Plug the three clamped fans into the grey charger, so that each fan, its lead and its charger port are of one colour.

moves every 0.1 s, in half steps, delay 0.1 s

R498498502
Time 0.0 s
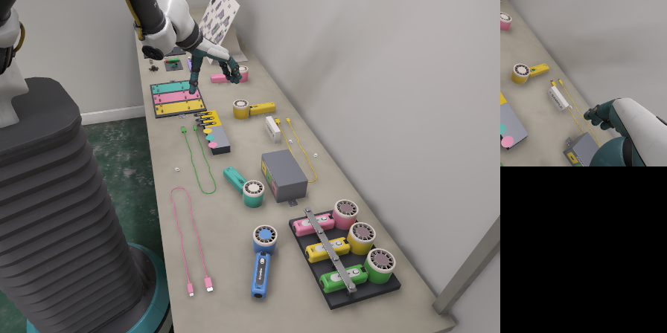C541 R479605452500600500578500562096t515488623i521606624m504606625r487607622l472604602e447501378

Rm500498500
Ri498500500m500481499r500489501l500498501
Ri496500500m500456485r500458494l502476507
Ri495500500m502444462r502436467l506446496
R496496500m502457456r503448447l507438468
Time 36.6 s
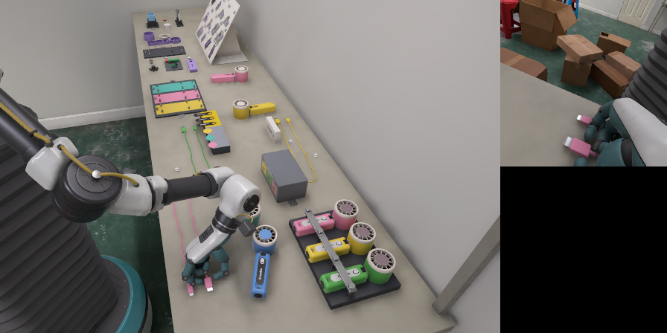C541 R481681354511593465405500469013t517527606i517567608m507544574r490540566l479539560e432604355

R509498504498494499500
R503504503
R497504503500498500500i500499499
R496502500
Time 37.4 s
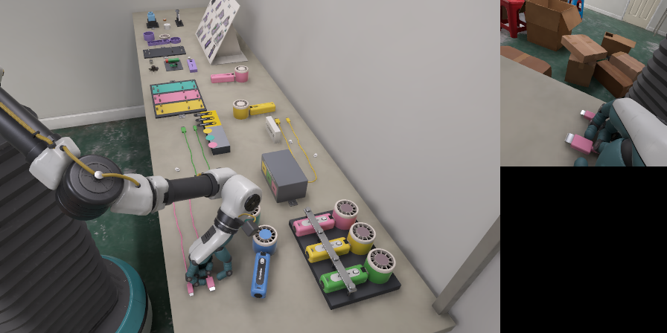C541 R482682354512593465406500466012t517528606i517566608m507544574r490540566l479539560e431607358

hold
Rt500503500i500495500
Ri500495500
Rt500502500
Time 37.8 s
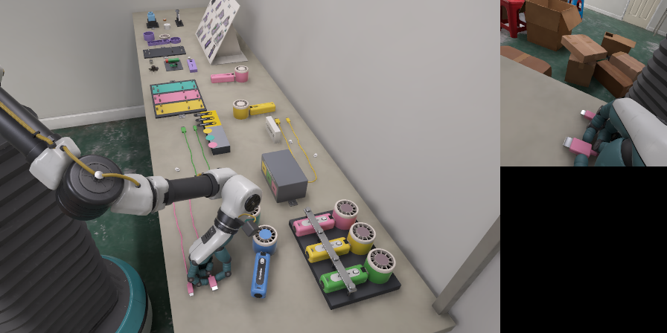C541 R482682354512593465406500466006t518531606i518561608m507544574r490540566l479539560e431607358

Rt500499500i500499500
Rt500501499i501498498m500500499r500500499l500501499
Rt500505498i501495497m500500497r500500497l501500497
Rt500506498i501494497
Rt500502499i500497499m500500497r500500497l501500497
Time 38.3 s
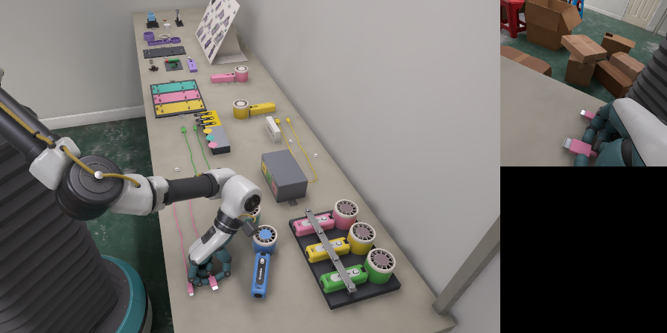C541 R482682354512593465406500466004t518532606i518559607m507544573r490540564l479539558e431607358

Rt500504498i501495498m500500497r500500497l501500497
Rt500503499m500500497r500500497
Rt500502499i501496499m500500497r500500497l500500498
Rm500500497r500501497l500501498
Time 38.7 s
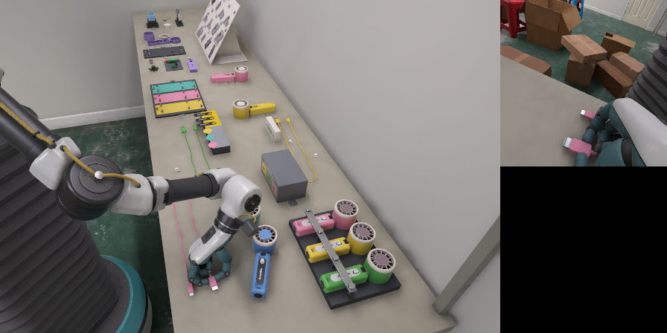C541 R482682354512593465406500466004t518533606i518560608m507544569r491540561l480539555e431607358

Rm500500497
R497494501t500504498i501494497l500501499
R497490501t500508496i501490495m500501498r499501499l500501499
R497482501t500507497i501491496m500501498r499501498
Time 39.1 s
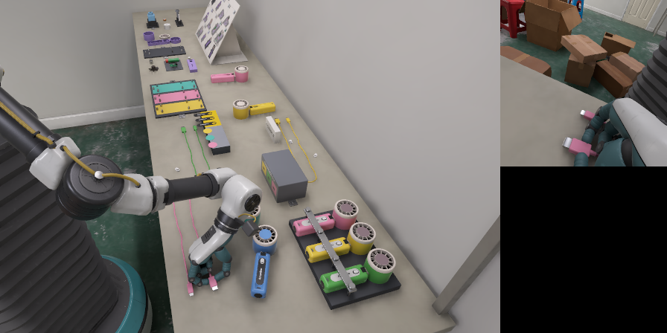C541 R482682354512593465406500466004t518533606i519560608m507544566r491541559l479540553e431606357

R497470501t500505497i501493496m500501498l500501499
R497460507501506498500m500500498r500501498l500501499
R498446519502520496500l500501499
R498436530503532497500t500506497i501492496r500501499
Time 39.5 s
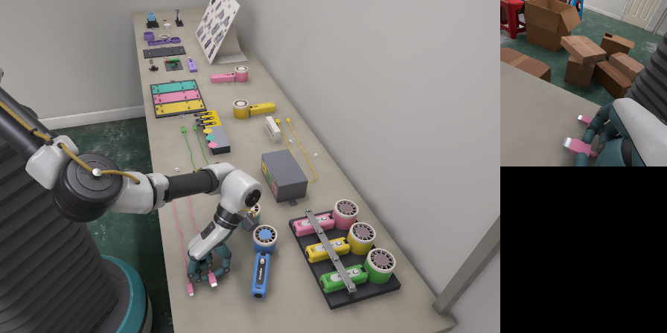C541 R482676355512593465405501469004t518533606i518560608m507545563r490542557l478542552e434599352

R498432534503538497500t500508496i502491495r500501499
R499432537503540499500t500509495i502489494
R499432537502540501500t501511494i503488493
R499432537501540503500t501513493i503487492
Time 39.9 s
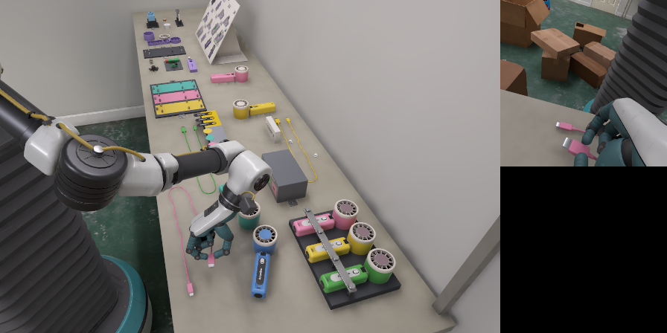C541 R482663362504593465400503495004t518533606i518559608m507545563r490543556l478542551e441586351

R500432535499540502500t501514492i503485491
R499434537499540502500
R499438539499540502500t502516491i499485491
R498442540501540503500t502513493i503487493
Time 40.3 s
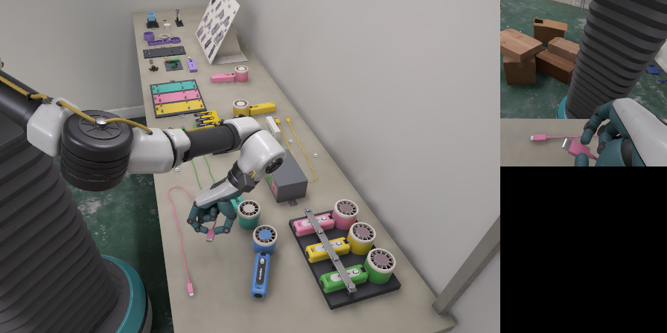C541 R482650370493593465403501524004t518532607i518559608m507545563r490543556l478542551e445576352

R498450545501540503500t501512493i502489494
R498458549499538502500t500509495i499492496
R497466551500538500500t501508495i498493496
R498470556500538500500
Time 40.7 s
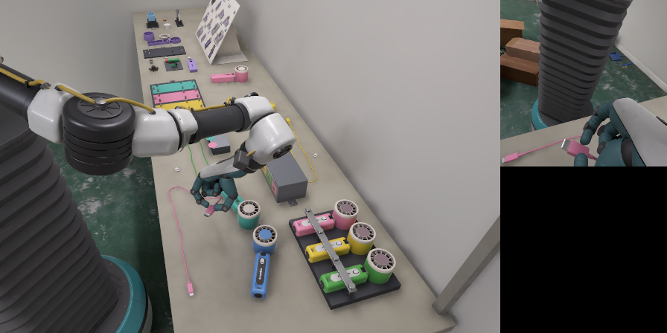C541 R482641379482593468413500549004t518532607i518559609m507545563r490543556l478542551e447572353

R496476559500540500500
R496486566500540500500
R497492566501538498500t500509495i502491495
R496496570503538499500t500508496i502492496
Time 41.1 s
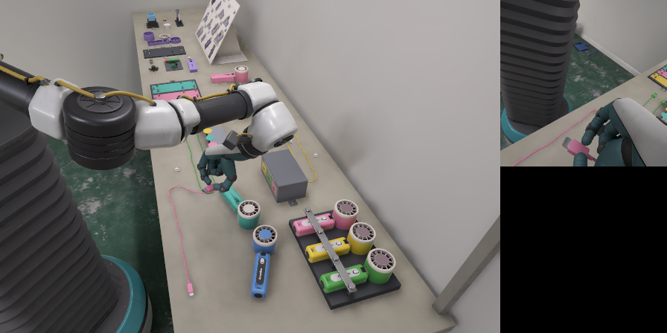C541 R482638393474593474431501572004t519533607i518559609m507545563r490543556l478542551e447572354

R496496570501538498500t500509495i502491495
R496496570500540500500t500508495
R498496569500538500500t500510494i501490494
R498496571501538498500t501512493i502488493
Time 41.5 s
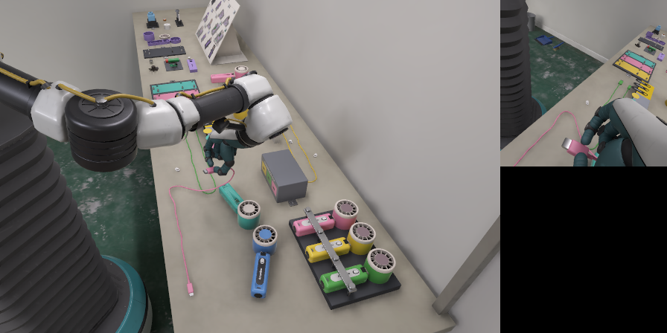C541 R482638407468593482453501588004t518533607i519559609m507545563r490543556l478542551e447573354

R496496570501538498500t501513492i502487492
R496498570501540498500t501515491i503486491
R496498570501540498500t501516491i502484490
R497498568501538498500
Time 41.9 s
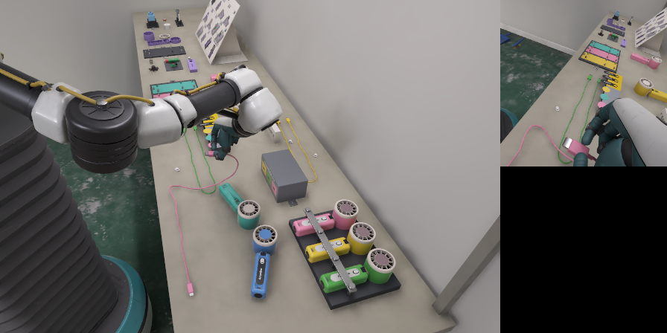C541 R482638423465593492479501598004t519533607i518559609m507545563r490543556l478542551e447574354

R497496568501538498500
R498496571501540498500
R498498571500540500500
R496498570500538500500
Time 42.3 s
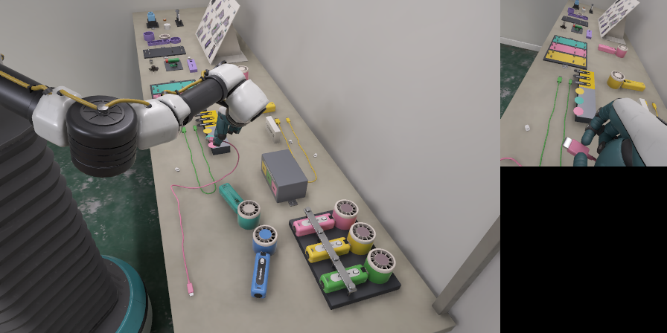C541 R482637437464593502507501600004t519533607i518559609m507545563r490543556l478542551e446579355

R497498568501536498500
R496496559501532498500
R496496544503524499500t501515491i503485491
R498498525500516500500t501514492i503486492
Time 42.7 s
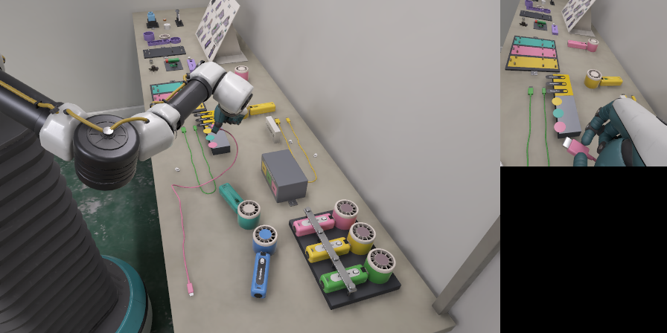C541 R481637451466593510531501595004t519533607i518559609m507545563r490543556l478542551e443589358

R498498510500508500500t500509495i502491495m500501499l500500499
Rt500508496i502492496
hold
hold
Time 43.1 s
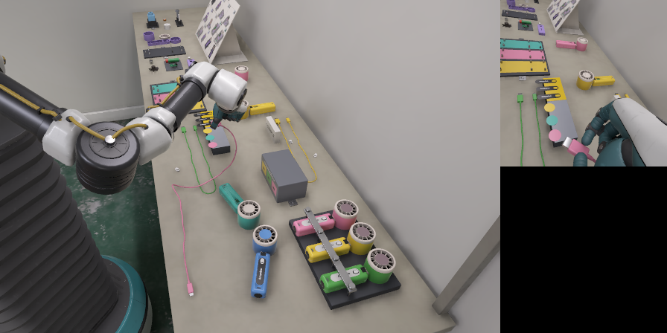C541 R481638453466593512536501593004t519533607i519559609m507546562r490543556l478542550e443590359

R497496501
hold
B502499497
B507495485
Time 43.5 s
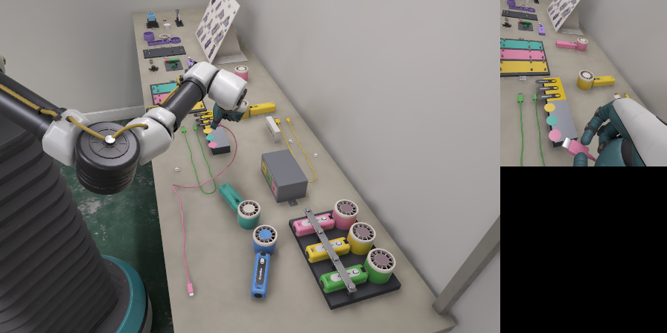C541 R481637453466593512535501593004t518533607i519559609m507546562r490543556l478542550e443590359

B513489468
B520483451
B524480442
B525479439
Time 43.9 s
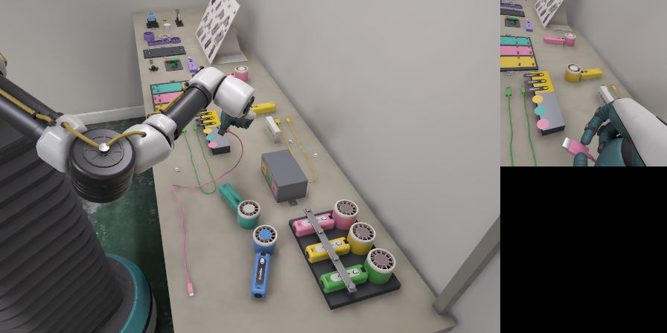C541 R495637436468593517548500588004t518533607i519559609m507546562r490543556l478542550e445591348

B522480445
B517485457
B510491474
hold
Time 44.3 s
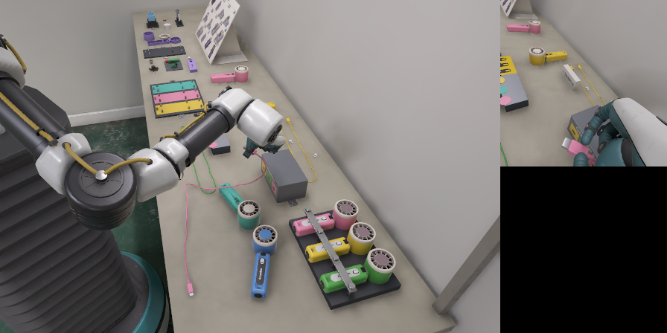C541 R508638419470593520558501581004t518533607i519559609m507546562r490543556l478542550e446590337

hold
hold
hold
hold
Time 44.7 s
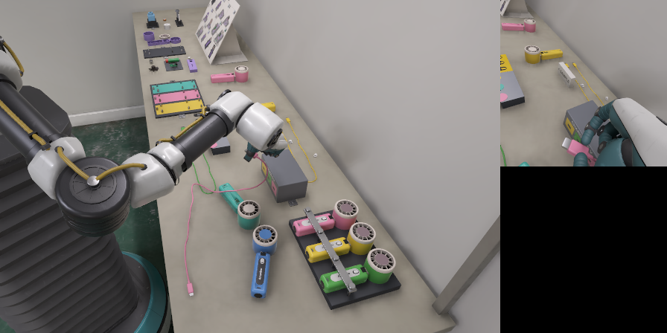C541 R507637418471594520559500581004t518533607i519559609m507546562r490543556l478542550e445590337

hold
hold
hold
hold
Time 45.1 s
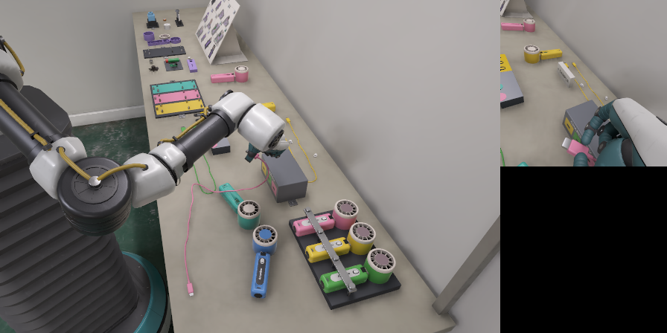C541 R508638418471593521559501581004t518533607i519559609m507546562r490543556l478542550e446590337

R498500502500512500500
R498506502500524500500
R496508501500534500500
R496510501498536500500
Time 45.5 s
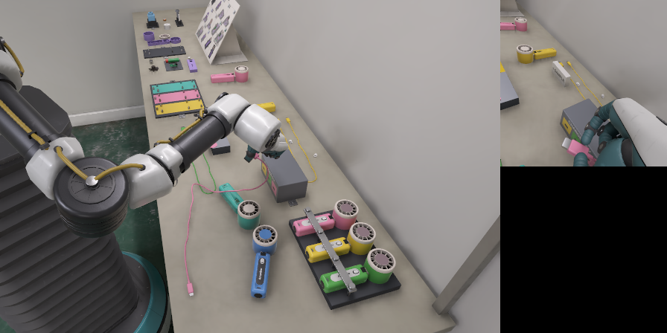C541 R508639418473593524567501574004t518533607i519559609m507546562r490543556l478542550e444589334

R496510501498538500500
R496512501500538500500
R496512501500538500500
R496512501500538500500
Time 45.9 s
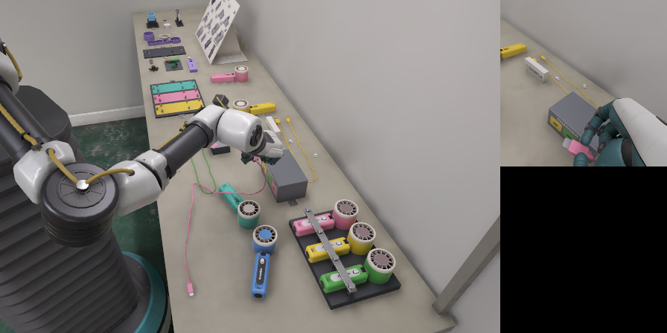C541 R507641418480593529585501553004t518533607i519559609m507546562r490543556l478542550e440591331

R496512501500538500500
R496510499500538498500
R496510501500538498500
R496510501500540500500
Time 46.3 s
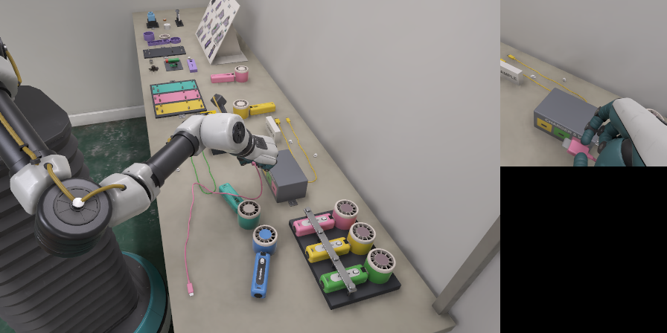C541 R507644418490594534596501528004t518533607i519559609m507546562r490543556l478542550e435601333

R498512502500540500500t501508495i501491495m500499501l500500501
R498512502498538500500t501510494i501490494
R496512501498538500500t501512493i502488493
R496512501498538500500t500508496i501492496
